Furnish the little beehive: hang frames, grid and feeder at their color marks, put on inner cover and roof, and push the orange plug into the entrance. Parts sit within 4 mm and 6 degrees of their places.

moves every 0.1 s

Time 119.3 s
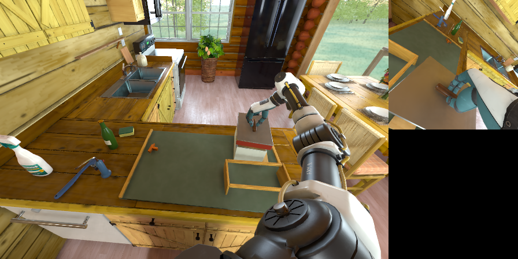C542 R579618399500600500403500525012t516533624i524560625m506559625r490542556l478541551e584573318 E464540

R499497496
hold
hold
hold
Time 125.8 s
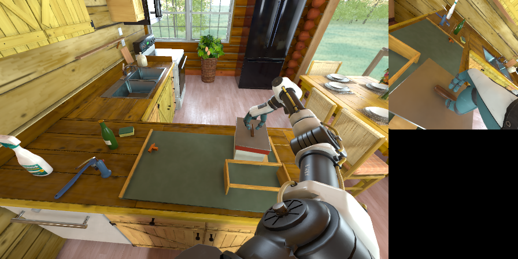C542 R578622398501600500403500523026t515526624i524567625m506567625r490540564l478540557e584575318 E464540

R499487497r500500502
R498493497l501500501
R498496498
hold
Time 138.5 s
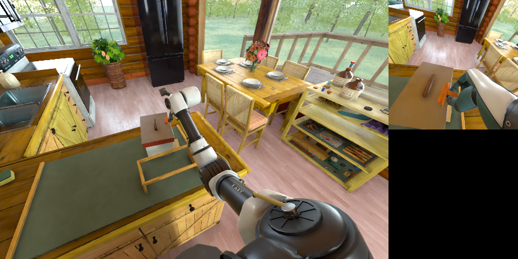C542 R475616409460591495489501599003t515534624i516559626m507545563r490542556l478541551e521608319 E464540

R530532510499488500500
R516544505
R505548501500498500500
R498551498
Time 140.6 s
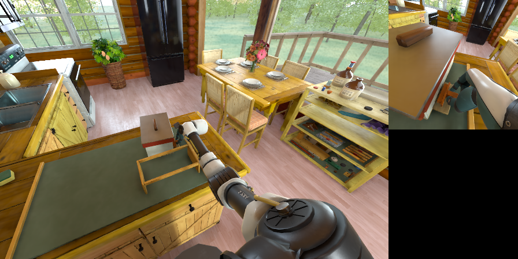C542 R478658410459591490476499597003t516533624i516558626m507545563r490543556l478541551e526614313 E464540

hold
hold
R499498498
R498498498501500499500
R497499497502501499500
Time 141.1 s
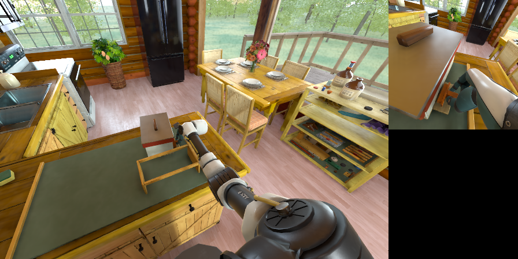C542 R478658410460591491476499597003t516533624i516558626m507545563r490543556l478541551e526614313 E464540

R497499497
R497499497
R496497498
R495498497
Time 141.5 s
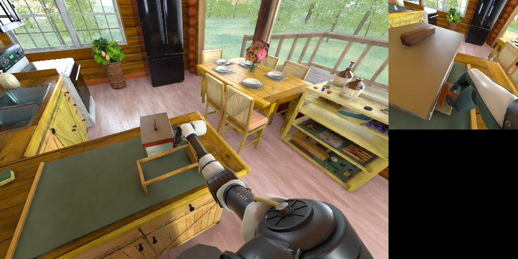C542 R477659410460591492477498597003t516533624i516558626m507545563r490543556l478541551e525615312 E464540

R494498497
R495498497
hold
R496498497
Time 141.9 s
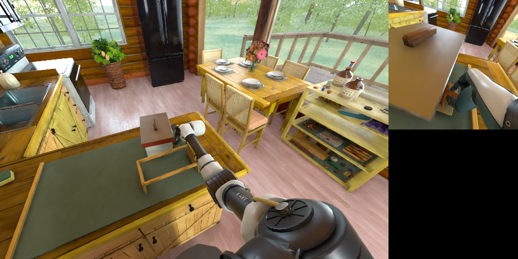C542 R476659409460591492477498597003t515534624i516558626m507545563r490543556l478541551e524615312 E464540

Rt502509498i502489496
hold
hold
R495500497499500502500t502513496i502486494
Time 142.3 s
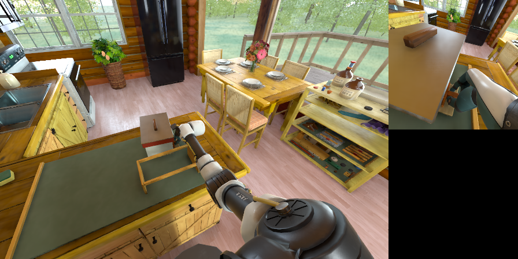C542 R475658409460591492477498597003t514534624i516558625m507545563r490543556l478541551e524615312 E464540

R492501496499500503500t503514496i503485494
R491501495499499503500
R491501495
R493500496499500502500
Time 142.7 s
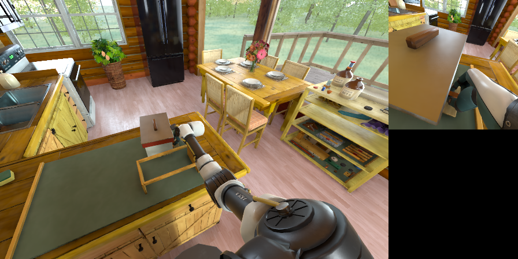C542 R473659409457590491476498597003t514534624i517558625m507545563r490543556l478541551e523615312 E464540

R495500496500500501500
R499499498501500499500
R502498499501500497500
R503498499
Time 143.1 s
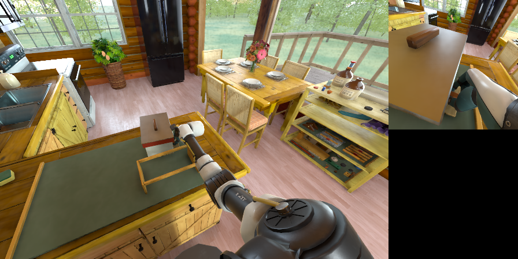C542 R474659409459591492477498597003t515534624i518558625m507545563r490543556l478541551e523615312 E464540

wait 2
R501498499
hold
R500498499t503514496i500484494
R499498498t502510497i500488496
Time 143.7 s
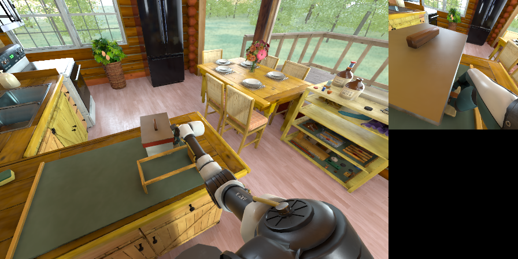C542 R474659409459591492477498597003t515534624i516558625m507545563r490543556l478541551e523615312 E464540

Rt501504499i501496499
Rt501499500i502501500
Rt501497500i501503500
Rt500495500i500505500
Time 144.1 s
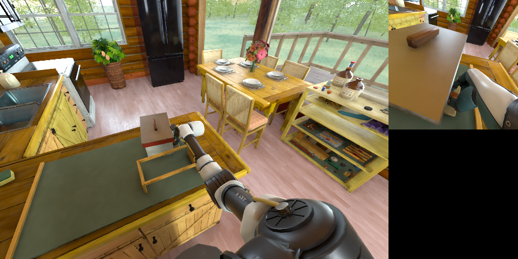C542 R474659409459591492477498597006t516532624i518561626m507545563r490543556l478541551e523615312 E464540

Rt500494500i499506500m500499505r500499502l500500503
R499498499t499496500i498504500m500498507r500498506l500499503
Rm500499508r500499504l501498506
R500497499m500500506r500499503l500499504
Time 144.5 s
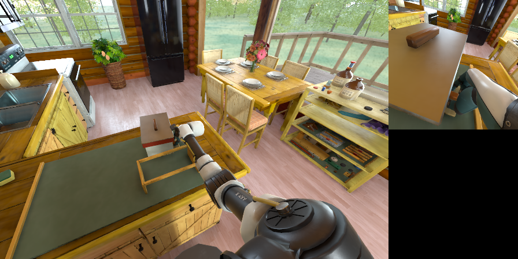C542 R474659409459591492477498597012t515527624i516566626m507543570r490541561l478540556e523615312 E464540

R503492500i499500500m500500505r500500502l500500503
R509486501m500500502l500500502
R518474504m500500502r500500502
R525465507r500500502
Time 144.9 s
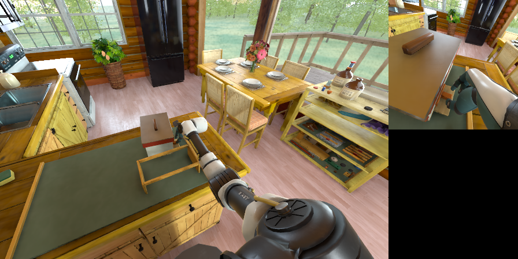C542 R480652410459591492477498597013t515527624i515566626m507543574r490541563l478540558e527615313 E464540

R530459509r500500502l501500501
R530462508r500500502
R522471505
R512482503r500499501l500499501
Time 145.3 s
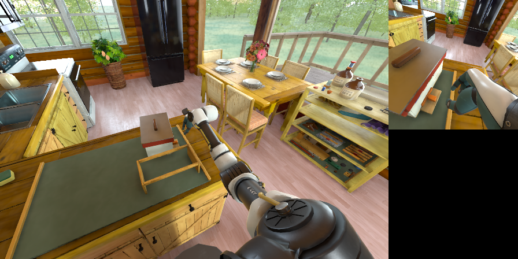C542 R490640413459591492477498597013t515527624i515566626m507543574r490541565l479540559e536611317 E464540

R505490501r500499501
R502494500
hold
R501497498
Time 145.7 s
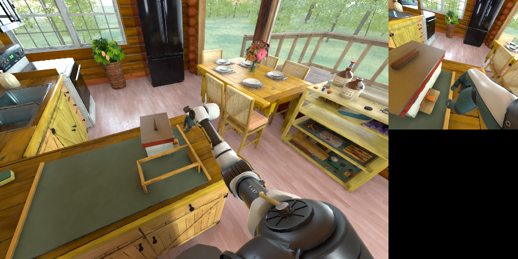C542 R491638414459591492477498597013t515527624i515566626m507543574r490540566l479539560e537610318 E464540

hold
hold
hold
hold
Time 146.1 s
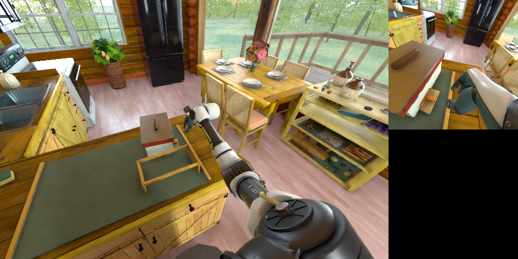C542 R491638414459591492477498597013t515527624i515566626m507543574r490540566l479539560e537610317 E464540

R500498499
hold
hold
hold
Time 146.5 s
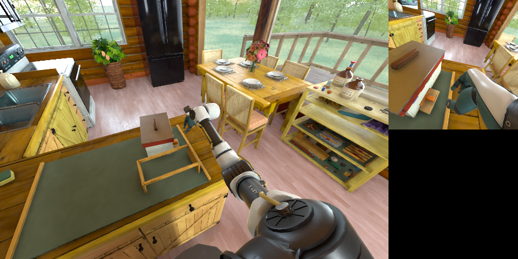C542 R491638414459591492477498597013t515527624i515566626m507543574r490540566l479539560e537610318 E464540

done
